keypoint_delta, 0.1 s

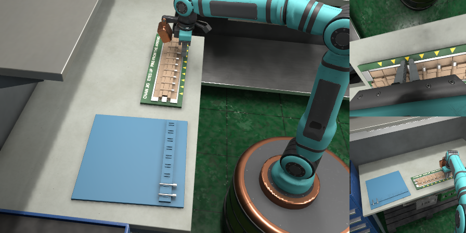R 81 866 1167, 1 100 0, -8 0 -100, 9. Camera 896, 4 73 68, 100 -5 0

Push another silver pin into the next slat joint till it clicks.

R486500501498501491499501509
